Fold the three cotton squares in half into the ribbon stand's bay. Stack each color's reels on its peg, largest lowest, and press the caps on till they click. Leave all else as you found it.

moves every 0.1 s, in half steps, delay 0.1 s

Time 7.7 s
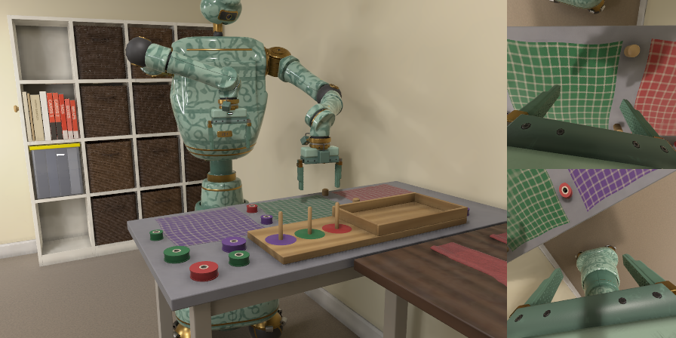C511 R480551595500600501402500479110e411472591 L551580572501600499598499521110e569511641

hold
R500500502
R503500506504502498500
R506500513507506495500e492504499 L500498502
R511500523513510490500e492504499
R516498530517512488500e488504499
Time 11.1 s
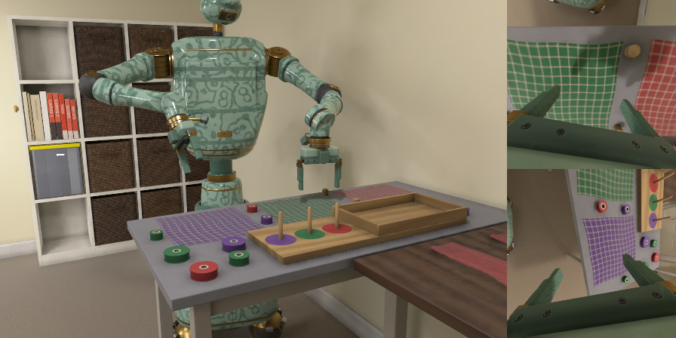C511 R451562571530589465543454422110e365497607 L551580572501600499598499521110e569512641

R429528561537528522500e485502512
R440520557531524521500e489502509
R450514550526518517500e489502509
R459508541522514514500e491502507
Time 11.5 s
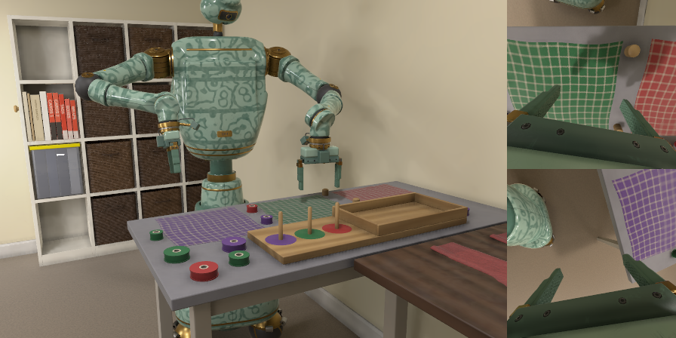C511 R435568584510599486529484406110e360498610 L551580571501600499598499521110e569511641

R470504532518510512500e493500505
R479502523511506509500e496500502
R488500514507504505500
hold
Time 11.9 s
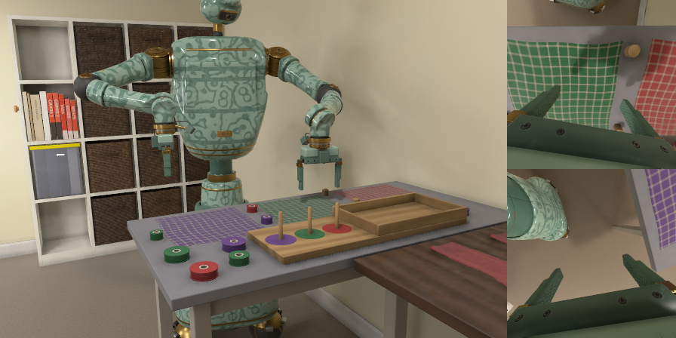C511 R427570592500600500521499402110e359498611 L551580572501600499598499521110e569512641

R500500500500500500500
hold
hold
R500498500500500500495 L493498505500504500495
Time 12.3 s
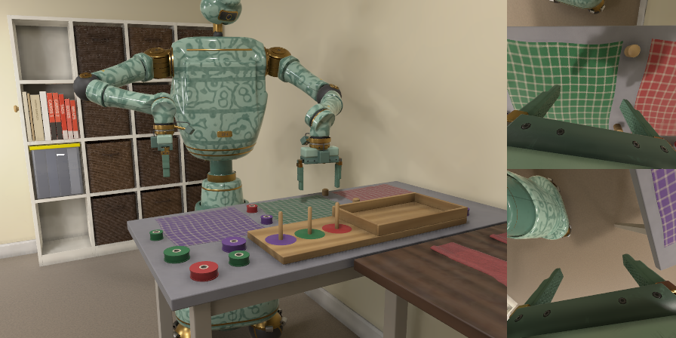C511 R427570592500600500521500402110e359498611 L551580572501600499598499521110e569512641

R500498500500500500490 L481496508500512500490
L467494514500520500500
R500498502500500500496 L456492519500526500496
L450492520500530500500
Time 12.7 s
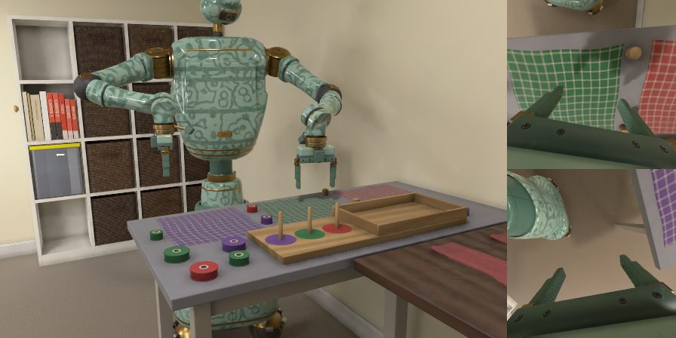C511 R427570592500600500521500402100e359498611 L547579573501600499599499512100e569512641

R500500502500500500495 L448490520500532500495
R500500500 L446490522500532500500
R500500500500500500495 L444492523500532502495
L446492520500532502500
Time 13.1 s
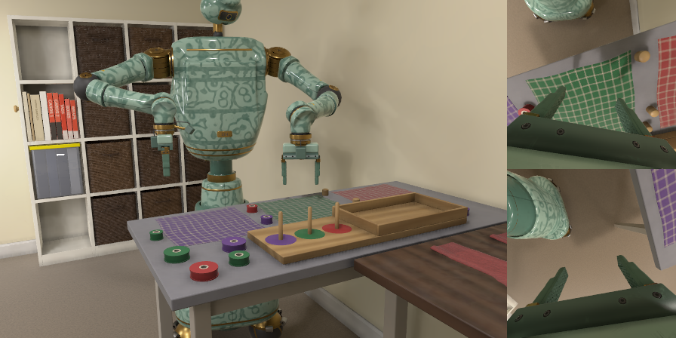C511 R427570592500600500521500402091e359498611 L535578578501600499599499488091e569513642

R500498502500500500495 L446490520500532500495
L444490523500532500500
R498498500498500500495 L444492523500532500495
L446492522500532500500
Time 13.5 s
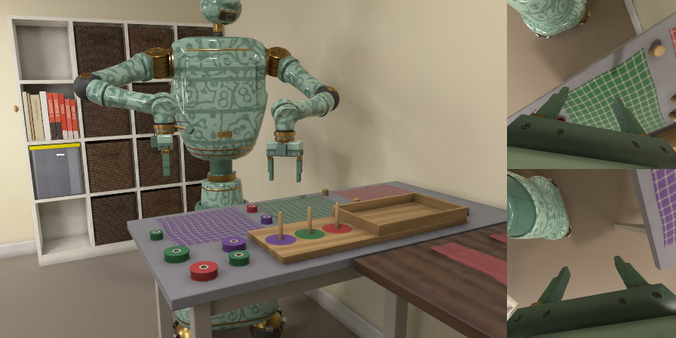C511 R427570592500600500521500402081e359498611 L523576583501600499593499464081e567514640

R500500500500500500496 L446490522500532502496
L446490522500532502500
R500498502500500500495 L446492520500530500495
R500498502 L444492521500532500500
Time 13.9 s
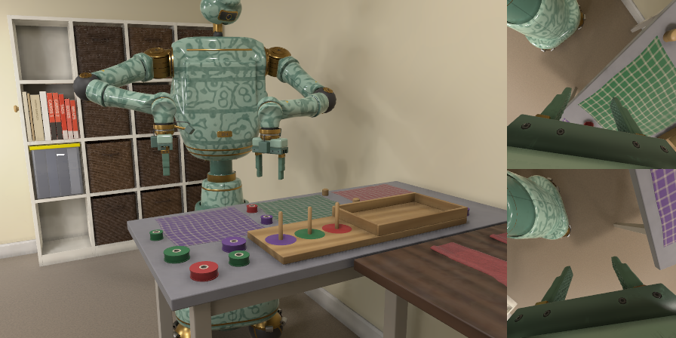C511 R427570592500600500521500402067e359498611 L509574588500600499579500439067e562515637

R500498500500500500495 L444492523500532500495
L444490523500532500500
R500500500500500500495 L446490522500532500495
L446492522500532500500
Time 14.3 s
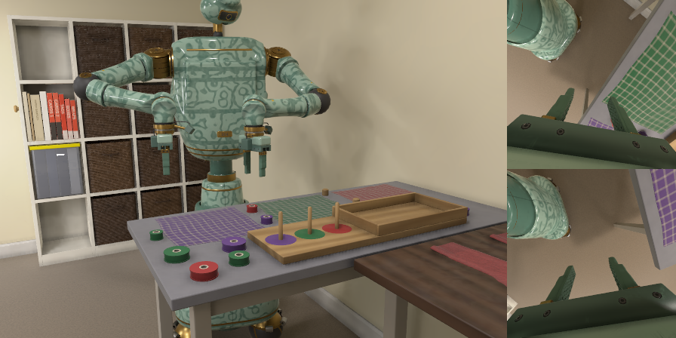C511 R427570592500600500521500402062e359498611 L498573592500600499564499424062e557515635

R500498502500500500495 L446492522502532500495
R500498502 L444492523502532502500
L444490523500532502500
L448490522500530500500
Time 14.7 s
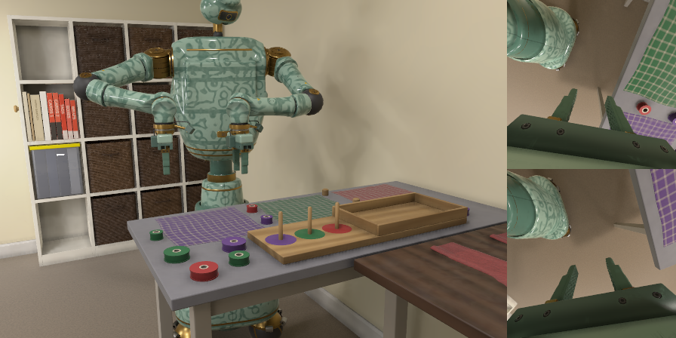C511 R427570592500600500521500402052e359498611 L485571598500600500541500409052e548516631

L452492520500528500500
L464494516500522502500
R500498500500500500497 L477496511500514502497
R500498500500500500497 L489498505500506500497
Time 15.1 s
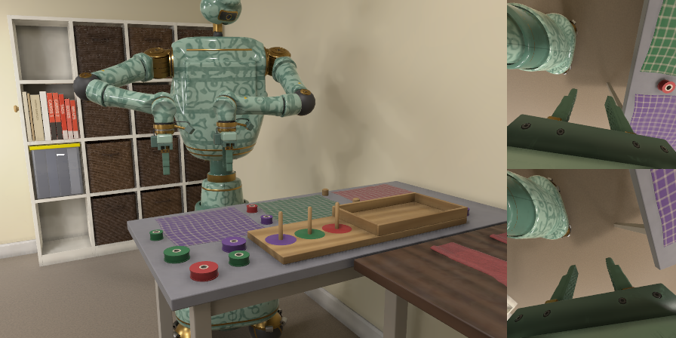C511 R427570592500600500521500402052e359498611 L476570602500600500523500403052e543515629

hold
R500500502
hold
hold
hold
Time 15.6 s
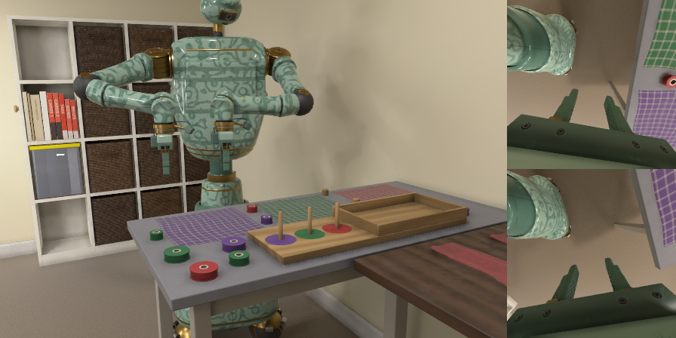C511 R427570592500600500521500402049e359498611 L475570602500600500521500402049e542515629

hold
B502499501
B505498503
B508496504
B511495505
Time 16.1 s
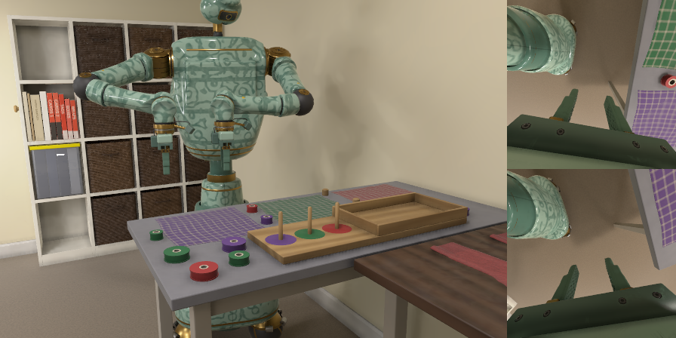C511 R427569591500600500521500402049e359498610 L475569601500600500521500402049e542515628

B513495507
B515494508
B518492509
B520491510
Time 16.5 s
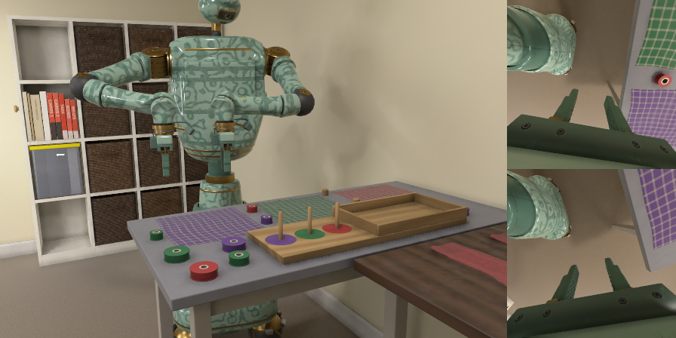C511 R428570584500600500523500403049e359498602 L476570595500600500523500403049e542515624

B522491511
B523491511
B524490512
B526489513
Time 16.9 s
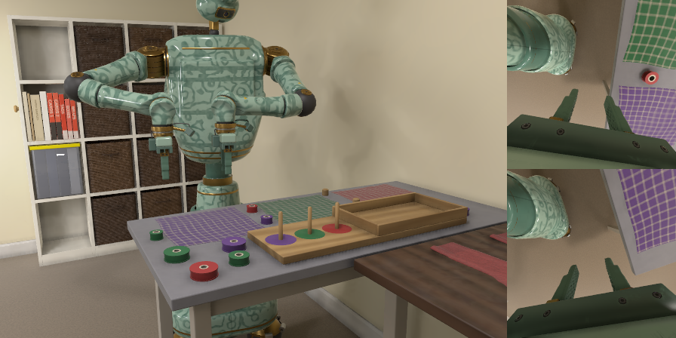C511 R430570571500600500527500404049e361498584 L477570584500600500527500404049e543515614

B528488514
R500500498 B528488514
B528489514
B528489514
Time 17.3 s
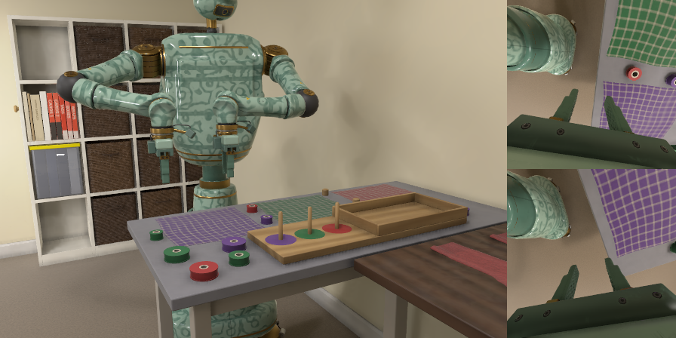C511 R433570556500600500531500405049e364498566 L480570572500600500531500405049e544515604

B528488514
B528488514
B528488514
B527489513
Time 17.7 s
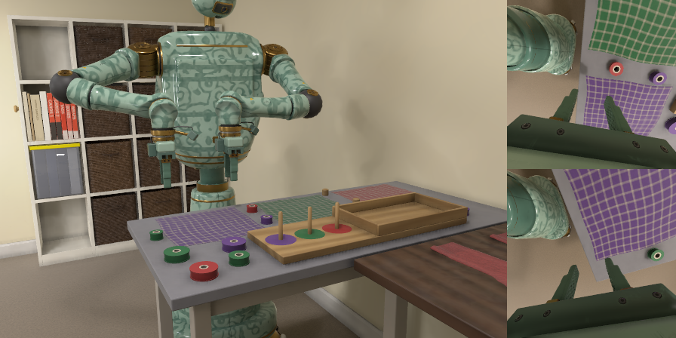C511 R436570544500600500535500406049e366498553 L482570561500600500535500406049e545515597

B526489513
B524490512
B523491512
B521491511
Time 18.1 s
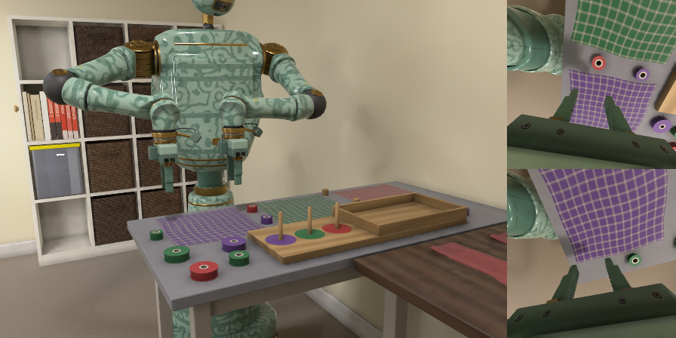C511 R440570530500600500538500408049e370498537 L486570549500600500538500408049e547515588

B519491510
B518493509
B516494507
B513495506
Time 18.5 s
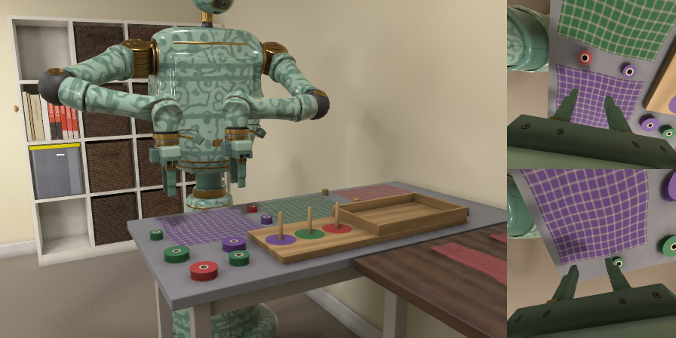C511 R444570519500600500542500409049e374498522 L489570540500600500542500409049e549515580

B510495505
B507496504
B505498503
hold
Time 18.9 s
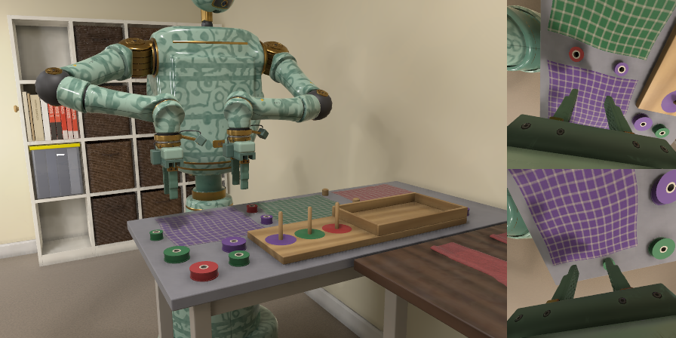C511 R445570515500600500543500410049e375498518 L490570536500600500543500410049e549515578

hold
hold
hold
hold
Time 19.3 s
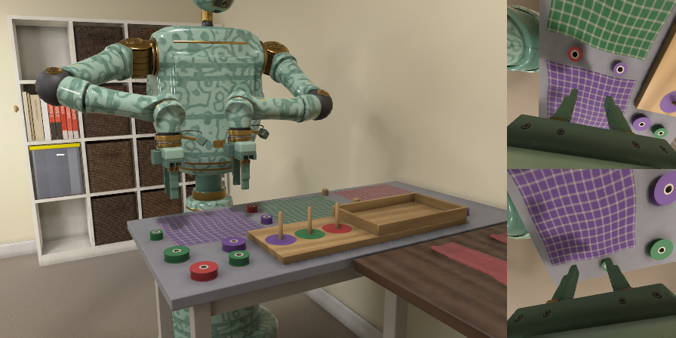C511 R446569514500600500543500410049e375498517 L490570536500600500543500410049e549515577

hold
hold
R500508502 L500508502
R500518502 L500518502
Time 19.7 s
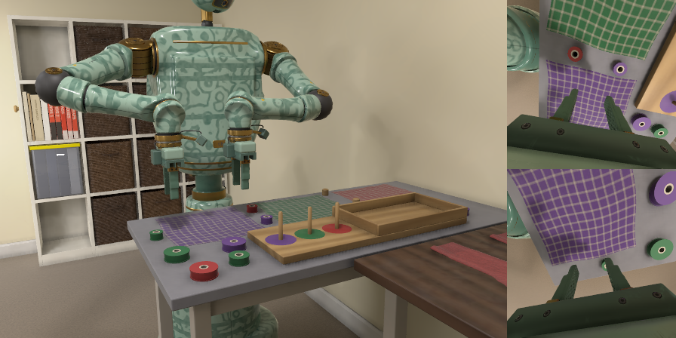C511 R446570514500600500543500410049e375498517 L490570536500600500543500410049e549515577

R500532502 L502532502
R500546502 L502546502
R498552502 L500554504
R498554502 L502554504
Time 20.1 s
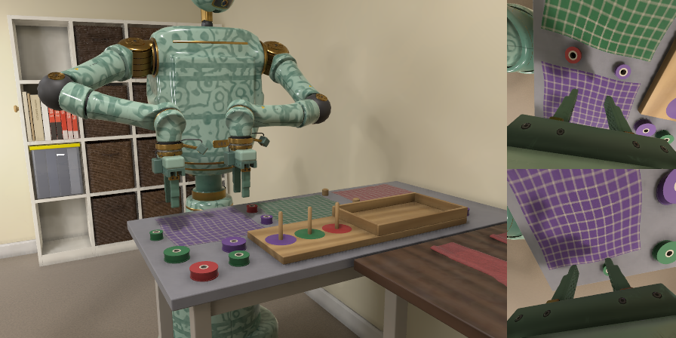C511 R446578515500600500543500410049e377503519 L491578536500600500543500410049e547521580

R500554502 L502552504
R500548502 L502548504
R500536502 L500536502
R500522502 L500522502
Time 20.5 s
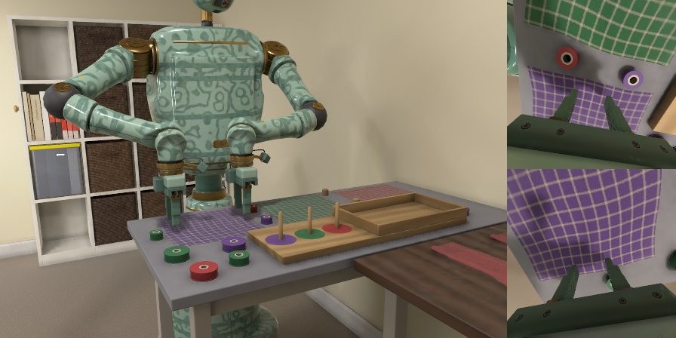C511 R446589515500600500543500410049e378508520 L491589536500600500543501410049e546525583

R500510502 L500510502
hold
hold
hold
hold
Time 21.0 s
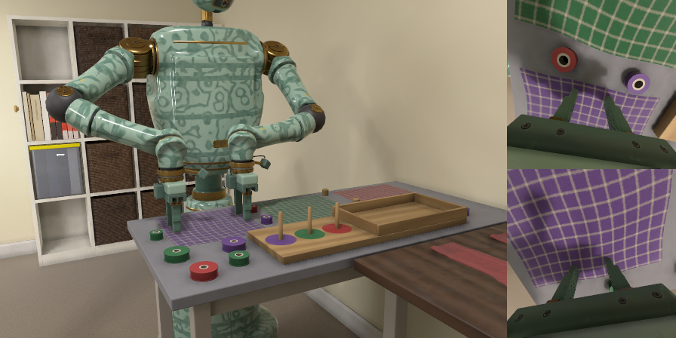C511 R446592515500600500543500410049e379509520 L491592536500600500543500410049e545527584

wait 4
R498502502 L500502500
R498504502 L500504500
R500504500 L498504502
R500504500 L498504502
